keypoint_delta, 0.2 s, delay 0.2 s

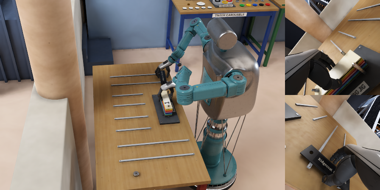R 188 1313 1944, 0 100 0, -100 0 -5, 51, tips 15 14 124, 21 79 125, 4 79 125. L 183 1245 1589, 0 100 -8, 99 1 12, 40, tips 15 -18 124, 21 -73 125, 4 -73 126. Base. Camera 1333, 2 61 79, 100 -2 0

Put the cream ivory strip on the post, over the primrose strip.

R500505500495500500504500500t500503500i500497500m500497500 L500503500485500499514500503t501487498i499508499m500504499 B500500500
